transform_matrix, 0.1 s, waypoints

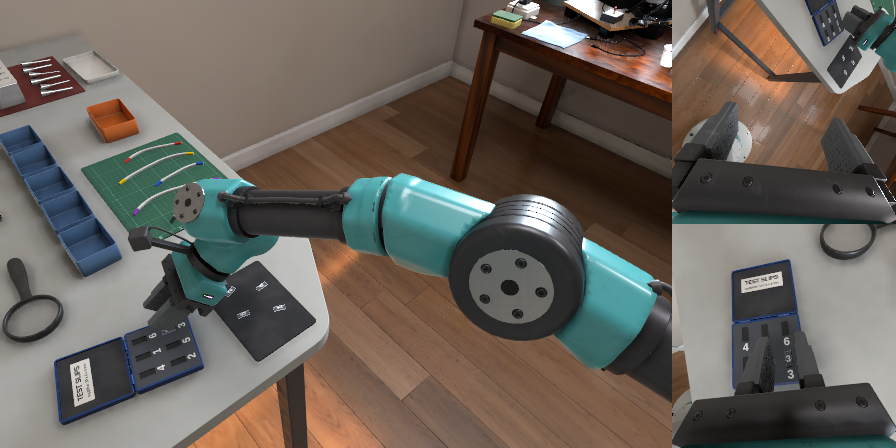R 864 60 57, 25 72 -65, 94 -33 0, 25. L 488 203 251, 54 -15 -83, 36 -85 39, 94. Camera 397 194 643, 49 -53 -69, -72 -69 2
right matrix: 0.216 0.943 0.252 0.864 0.611 -0.332 0.719 0.060 0.762 -0.001 -0.648 0.057; gripper: 0.025
left matrix: 0.759 0.357 0.544 0.488 0.506 -0.849 -0.150 0.203 0.408 0.389 -0.826 0.251; gripper: 0.094

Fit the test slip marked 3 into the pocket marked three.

right matrix: 0.210 0.948 0.240 0.845 0.614 -0.319 0.722 0.012 0.761 -0.004 -0.649 0.131; gripper: 0.094
left matrix: 0.759 0.357 0.544 0.488 0.507 -0.849 -0.149 0.203 0.408 0.389 -0.826 0.251
